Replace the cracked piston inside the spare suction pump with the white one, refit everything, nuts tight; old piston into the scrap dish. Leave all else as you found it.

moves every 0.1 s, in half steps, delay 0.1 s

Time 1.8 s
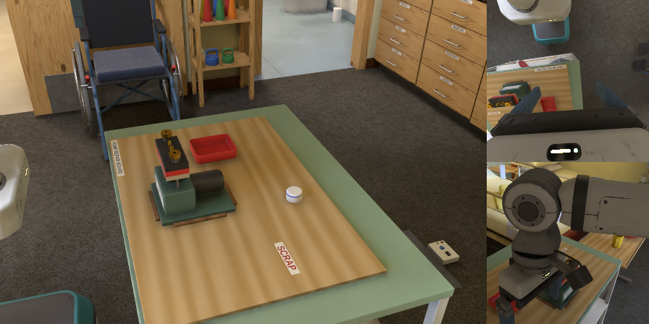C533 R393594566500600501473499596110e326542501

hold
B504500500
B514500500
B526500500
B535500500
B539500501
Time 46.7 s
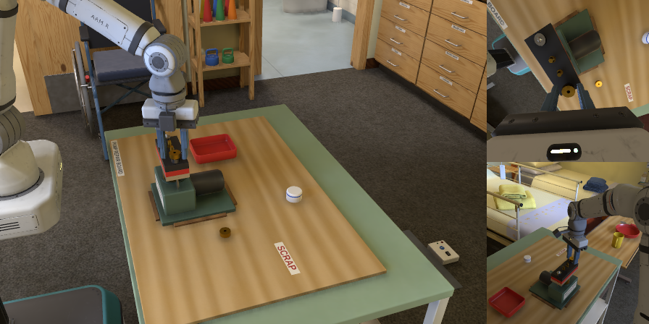C533 R462644476500600500600500493036e380548498

hold
hold
hold
hold
hold
R499498501501456501500
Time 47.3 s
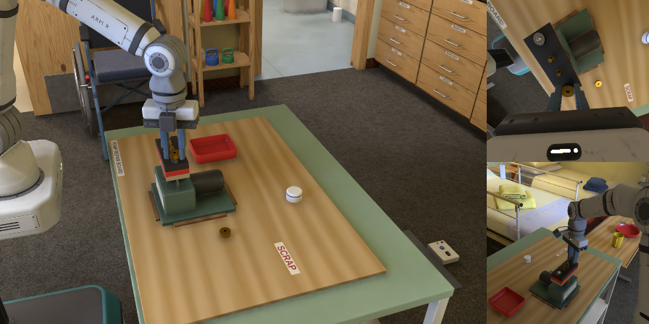C533 R462644476500600500600500493023e380548498

R499498501501414501500
R499498501501396501500
R499498501501394501500
R499498501501394501500
R499498501501394501500
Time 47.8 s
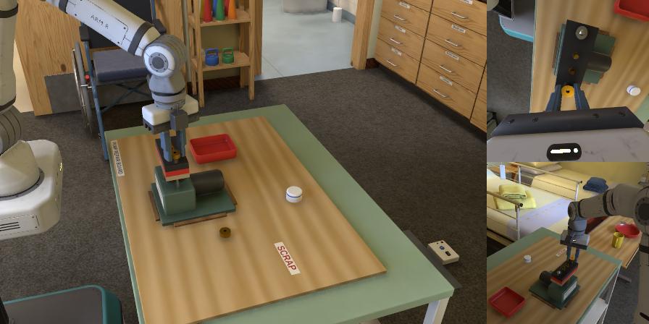C533 R462644476501600500575500566023e380548498

R499496501501394501500
R499496501501394501500
R499496501501394501500
R499496501501394501500
R499496501500394503500
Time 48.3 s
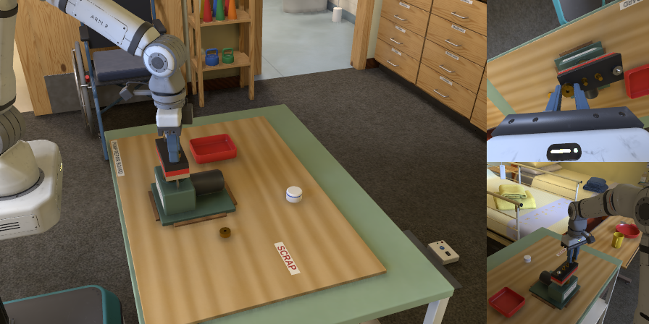C533 R462644476501600500487500599023e380548498

R499496501500394503500
R499496501501394501500
R499496501500394500500
R499496501501394501500
R500496500501394501500
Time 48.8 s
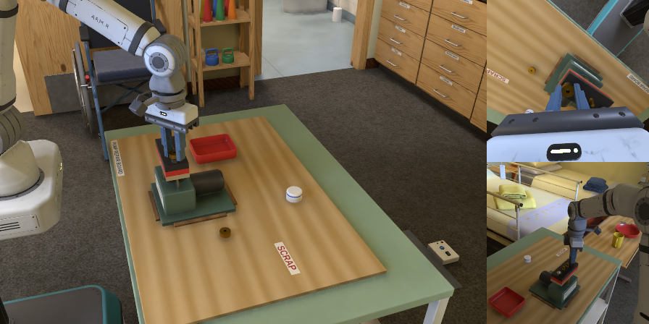C533 R462644476500600500410500544023e380548498

R500494500501394501500
R500494500501394501500
R500494500501394501500
R500494500500394500500
R500494500500394500500
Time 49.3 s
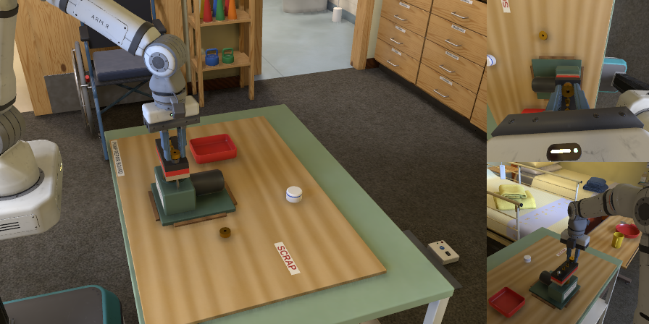C533 R462644476500600500413500450023e380548498

R500494500501400501500
R500494500501438501500
R500494500500478500500
R500494500500496500500
hold
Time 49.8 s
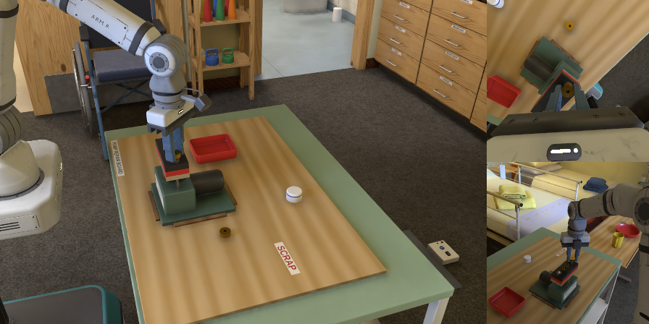C533 R462644476500600500454500411023e380548498

hold
R500494500500500500511
hold
hold
hold
R499502501500508500500
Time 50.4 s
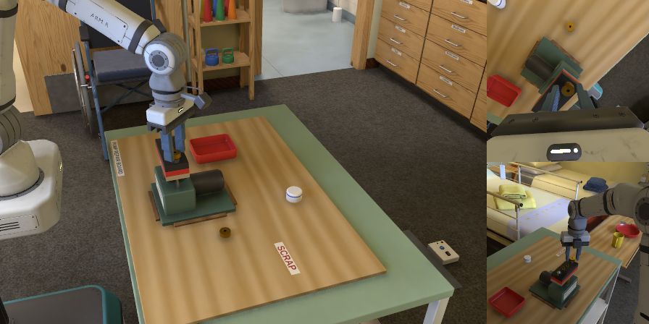C533 R462643476500600500455500411034e380548498

R499502501500544500500
R500500500500582500500
R500500500500602500500
R500500500500606500500
R500500500500606500500
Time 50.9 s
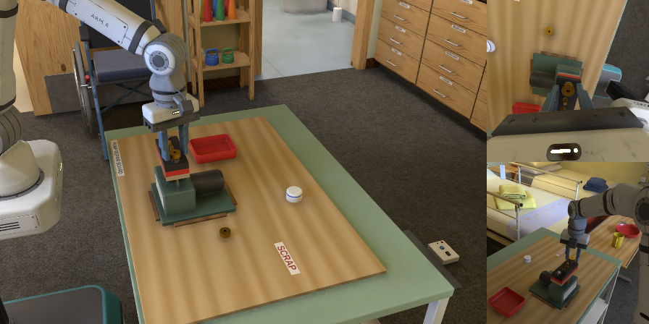C533 R462643476500600500412500453034e380548498

R500500500500606500500
R500500500500606500500
R499500499499606501500
R499500499499606501500
R500500500500606500500
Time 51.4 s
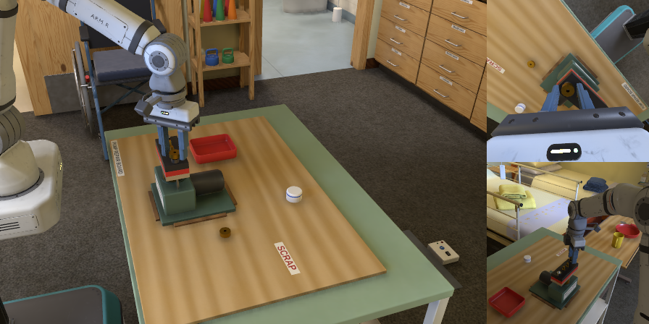C533 R462643476500600500412500547034e380548498

R500500500500606500500
R500500500500606500500
R500500500500606500500
R499500501500606500500
R500500500500606500500
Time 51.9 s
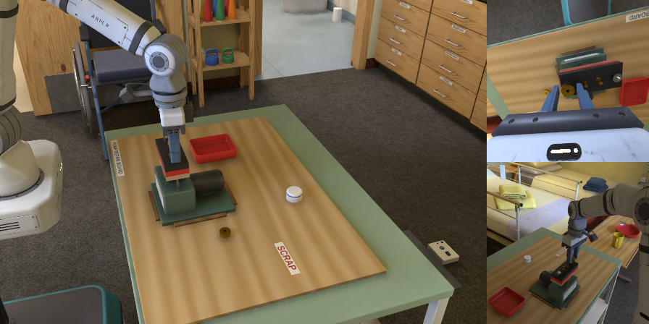C533 R462644476500600500490500599034e380548498

R500500500500606500500
R500500500499606501500
R500500500499606501500
R500500500499606499500
R500500500499606499500
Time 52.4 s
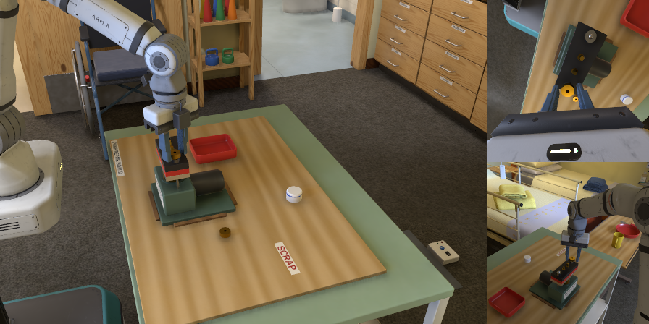C533 R462644476500600500577500564034e381548498

R500498500500606500500
R500500500500606500500
R500500500500608500500
R499500501500606500500
R500500500500606500500
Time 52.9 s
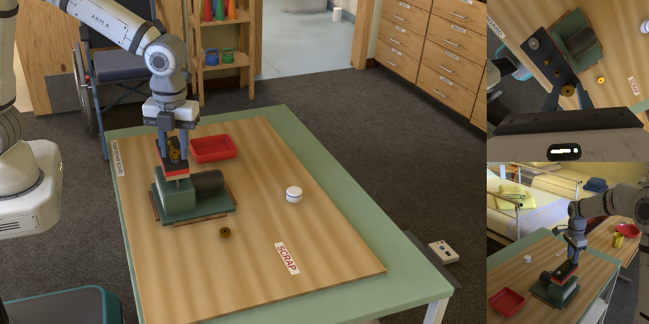C533 R462644476500600500596500471034e380548498

R500500500499606499500
R500500500499606499500
R500500500500600500500
R500500500500564500500
R500500500
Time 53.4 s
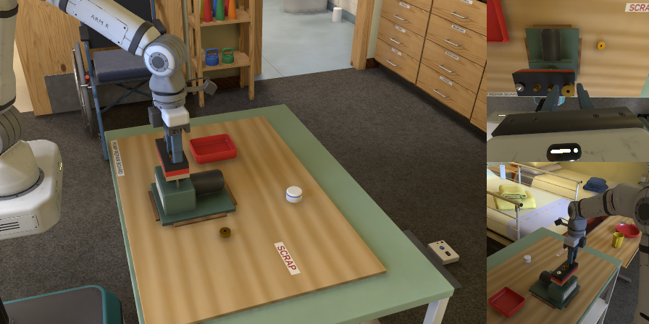C533 R462644476500600500534500406034e380548498

hold
R500500500500500500466
hold
hold
hold
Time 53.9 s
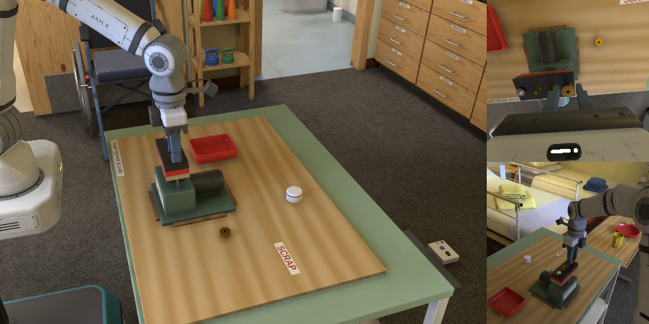C533 R462644476500600500530500405027e380548498

hold
hold
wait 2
R500500500500456500500
R500500500500412500500
R500498500501394501500
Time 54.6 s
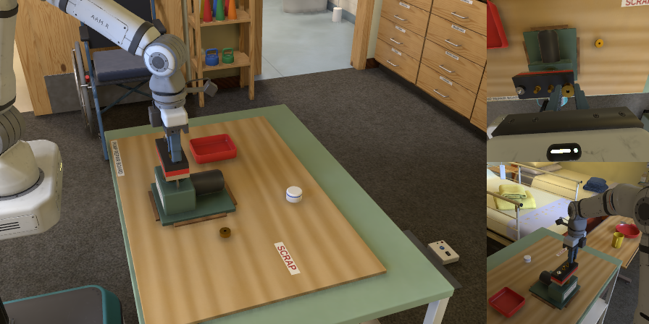C533 R462644476500600500542500409023e380548498

R500498500501394501500
R500498500500394500500
R500498500500394500500
R500498500501394501500
R500498500501394501500
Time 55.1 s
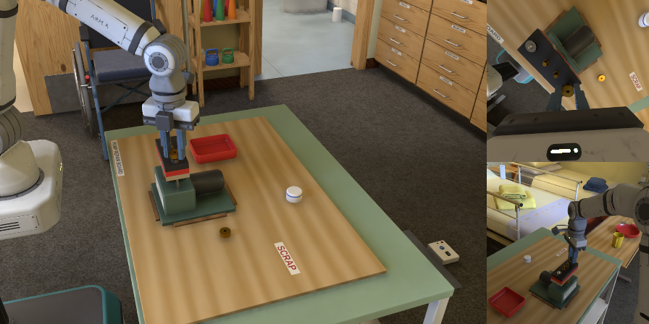C533 R462644476500600500599500484023e380548498

R500498500501394501500
R500498500501394501500
R500498500500394500500
R500498500500394500500
R500498500500394500500
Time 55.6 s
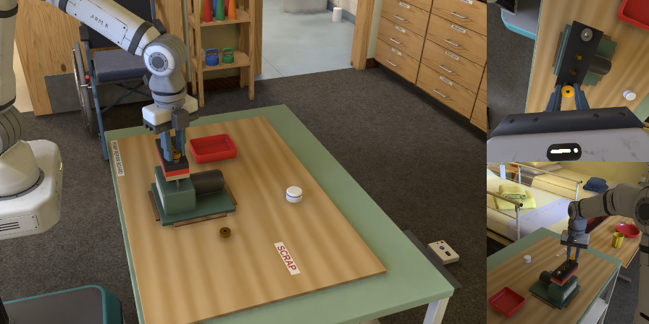C533 R462644476500600500569500573023e380548498

R500496500500394500500
R500496500500394500500
R500496500501392501500
R500496500501392501500
R500496500500394500500
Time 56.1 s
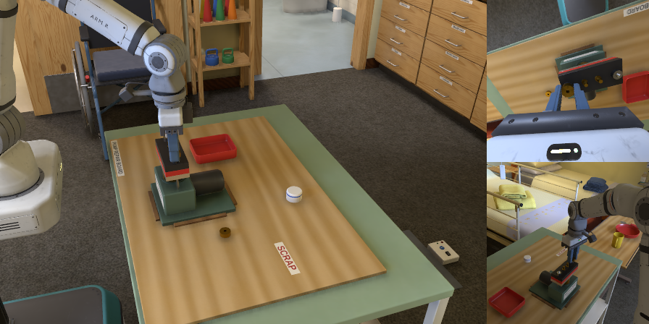C533 R462644476500600500477500597023e380548498

R500496500500394500500
R500496500500394500500
R500496500500394500500
R500496500500394500500
R500496500501394501500
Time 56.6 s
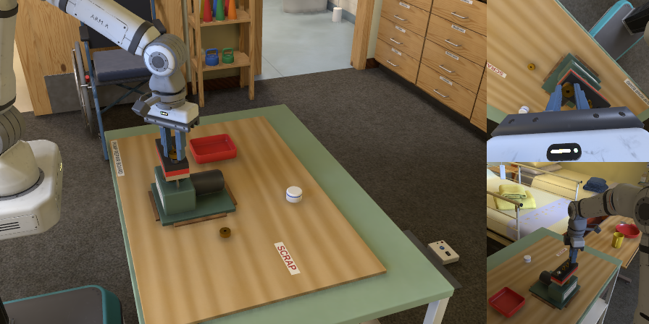C533 R462644476500600500406500535023e380548498

R500496500501394501500
R500496500501394501500
R500494500500394500500
R500494500500394500500
R500494500501400501500
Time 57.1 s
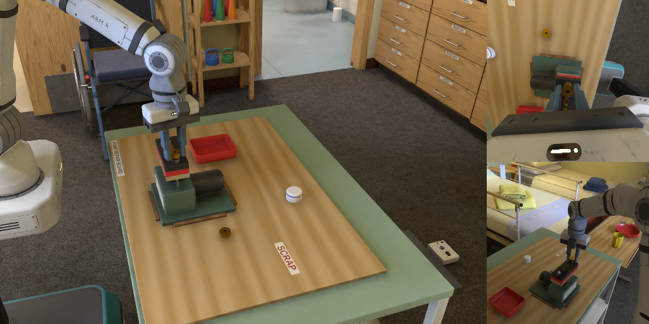C533 R462644476500600500418500442023e380548498

R500494500501436501500
R500494500500476500500
hold
hold
R500494500500502500511
hold
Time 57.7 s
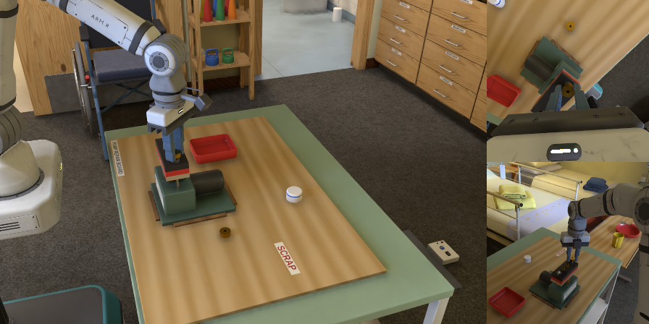C533 R462644476500600500455500411023e380548498

R500494500500500500500
hold
hold
hold
R499502501500524500500
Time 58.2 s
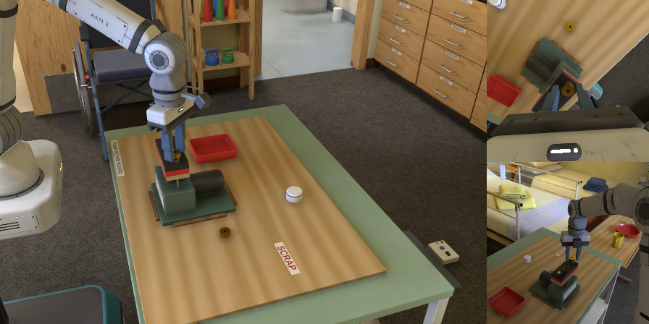C533 R462643476500600500454500411034e380548498

R499502501500566500500
R500500500500594500500
R499500499500604500500
R499500499500606500500
R500500500499606501500
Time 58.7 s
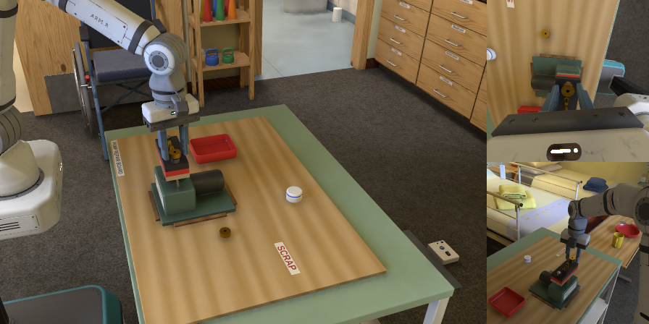C533 R462643476500600500408500461034e380548498

R500500500499606501500
R500500500500606500500
R500500500499606499500
R500500500500606500500
R500500500500606500500
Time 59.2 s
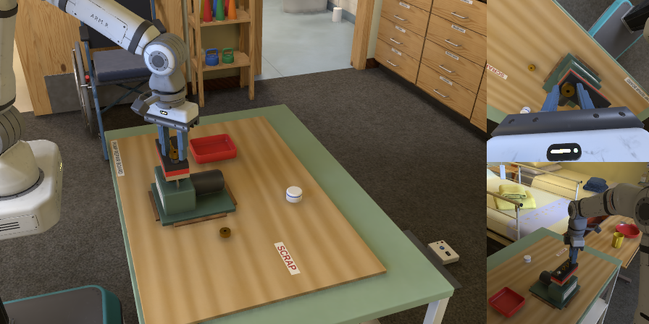C533 R462643476500600500417500555034e380548498

R500500500500606500500
R499500501500606500500
R500500500500606500500
R500500500499606501500
R500500500499606501500
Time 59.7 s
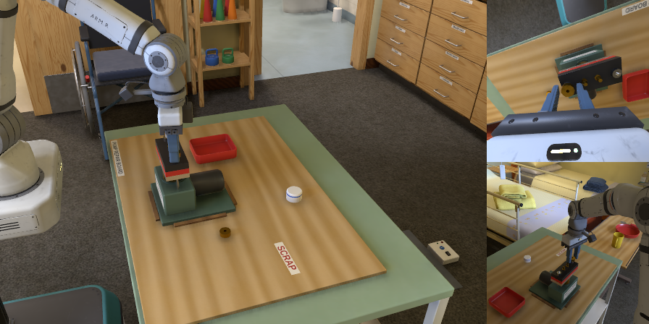C533 R462643476500600500499500600034e380548498

R500500500500606500500
R500498500499608499500
R500500500499608499500
R500500500500606500500
R500500500500606500500
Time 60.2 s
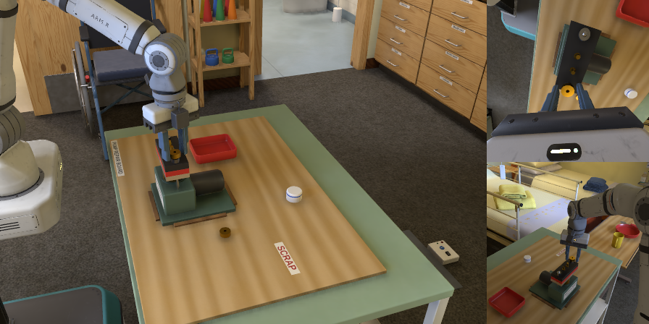C533 R462643476500600500583500555034e380548498

R500500500500606500500
R500500500500606500500
R499500499500606500500
R500500500499606499500
R500500500499606499500
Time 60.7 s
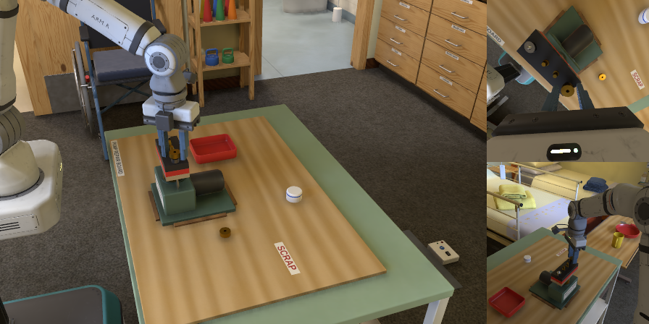C533 R462644475500600500592500462034e381548498

R500500500500606500500
R500500500500606500500
R500500500500582500500
R499500501500540500500
R500500500
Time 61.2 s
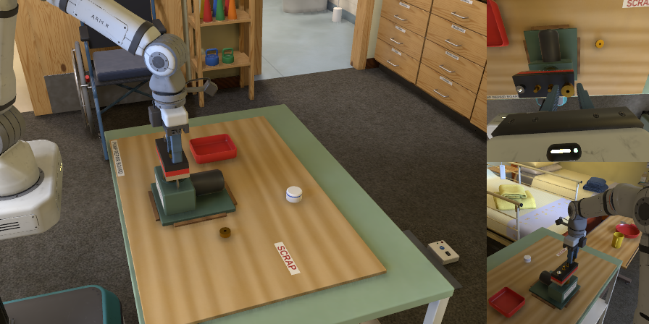C533 R462644476500600500532500405034e380548498

hold
R500498500500500500466
hold
hold
R500500500
hold
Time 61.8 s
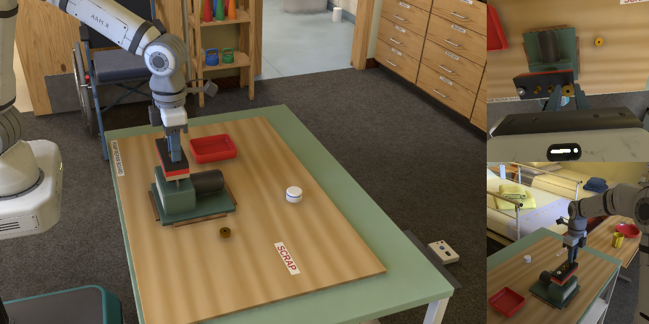C533 R462644476500600500531500405024e380548498

hold
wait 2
R500500500500456500500
R500500500500412500500
R500500500500396500500
R500500500500394500500
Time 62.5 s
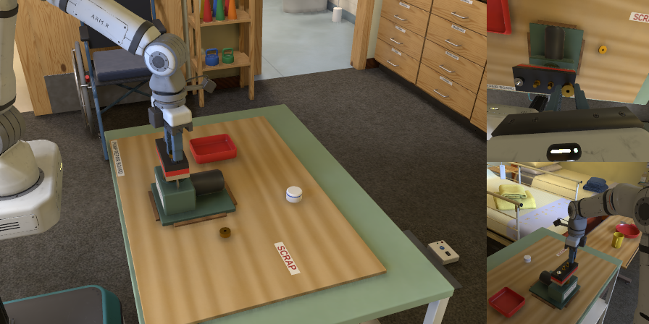C533 R462644476500600500558500419023e380548498

R500500500500394500500
R500500500500394500500
R500498500500394500500
R500498500501394501500
R500498500501394501500
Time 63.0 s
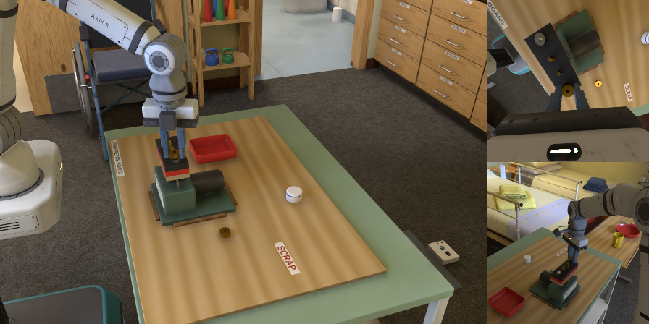C533 R462644476500600500600500503023e380548498

R500498500501394501500
R500498500501394501500
R500498500501394501500
R500498500501394501500
R500498500501394501500
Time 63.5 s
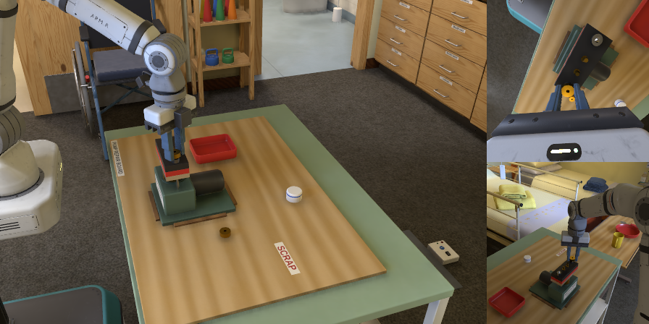C533 R462643476500600500553500585023e380548498

R500498500501392501500
R500498500501392501500
R500498500500394500500
R500496500500394500500
R500496500501394501500
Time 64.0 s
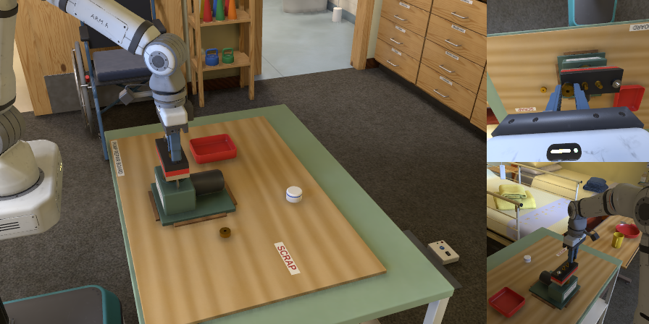C533 R462643476500600500459500591023e380548498

R500496500501394501500
R500496500501394501500
R500496500501394501500
R500496500501394501500
R500496500501394501500
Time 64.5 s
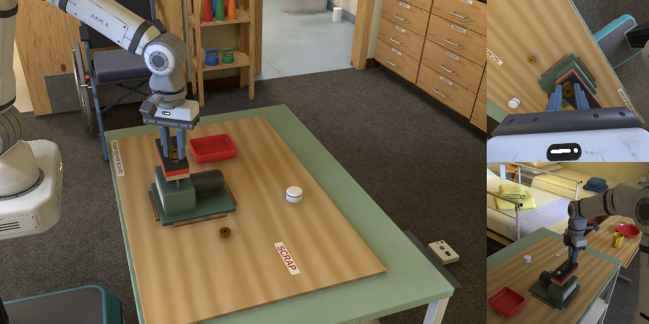C533 R462643476500600500401500517023e380548498

R500496500501394501500
R500496500501394501500
R500496500500394500500
R500496500500400500500
R500496500500436500500
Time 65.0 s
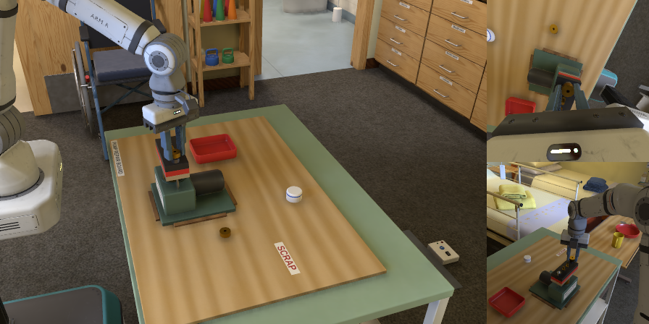C533 R462643476500600500431500427023e380548498

hold
hold
R500496500500500500500
R500496500500500500511
hold
hold
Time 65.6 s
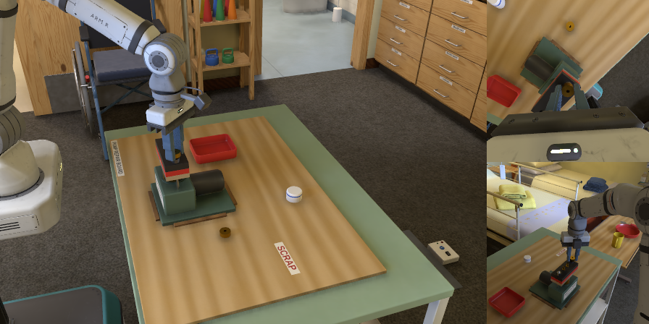C533 R462643476500600500454500411023e380548498

hold
R500500500501506501500
R500500500501544501500
R499500499500584500500
R499500499499602499500
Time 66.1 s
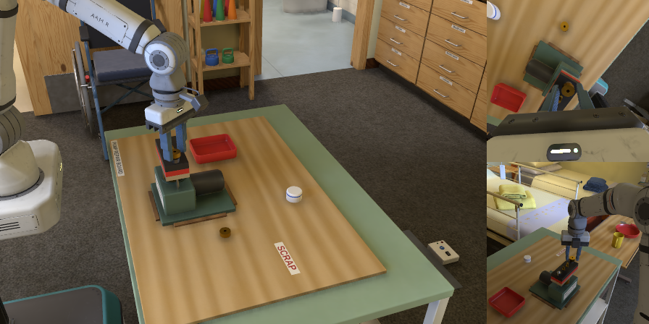C533 R462643476500600500436500423034e380548498

R500500500500604500500
R500500500500606500500
R500500500499606501500
R499500501499606501500
R500500500500606500500
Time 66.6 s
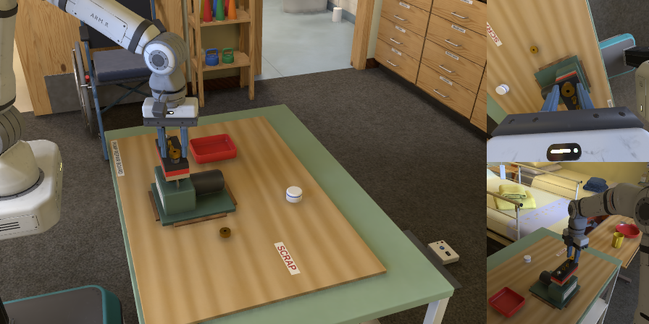C533 R462643475500600500400500509034e380548498

R500500500500606500500
R500500500500606500500
R500500500500606500500
R500500500500606500500
R499500501500606500500
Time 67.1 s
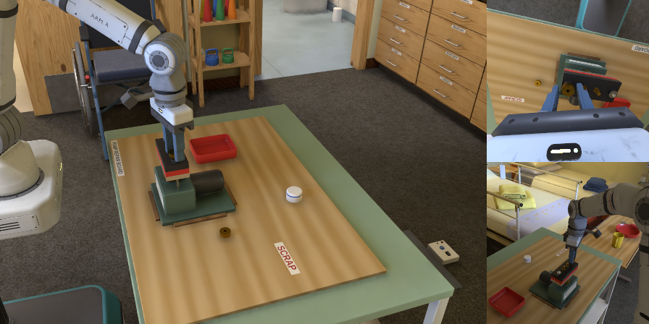C533 R462643475500600500452500588034e380548498

R499500501500606500500
R500500500499606501500
R500500500499606501500
R500500500500606500500
R500500500499606499500
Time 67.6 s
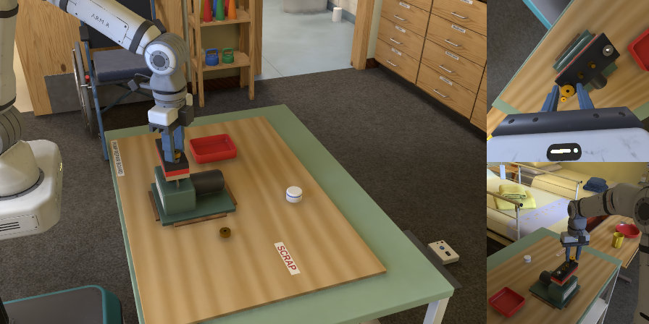C533 R462643476500600500547500588034e380548498

R500500500499606499500
R500500500500606500500
R500500500500608500500
R500500500500608500500
R500500500500606500500
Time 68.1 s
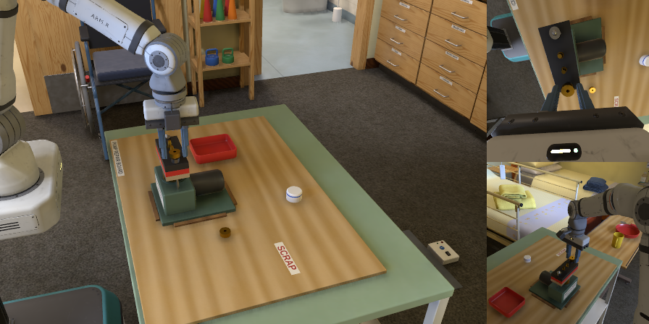C533 R462643476500600500600500510034e380548498

R499500499500606500500
R500500500499606499500
R500500500499606499500
R500500500500606500500
R500500500500598500500
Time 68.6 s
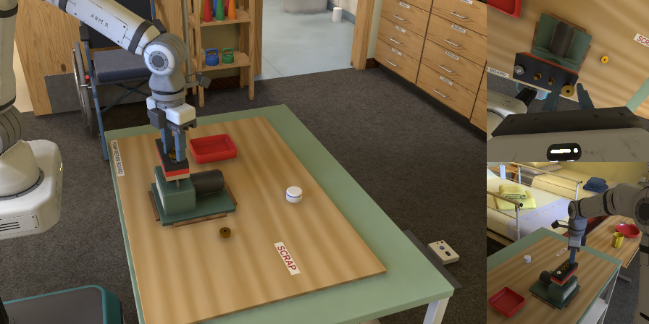C533 R462643476500600500563500423034e380548498

R500500500500562500500
hold
R500500500500504500500
R500500500500500500466
hold
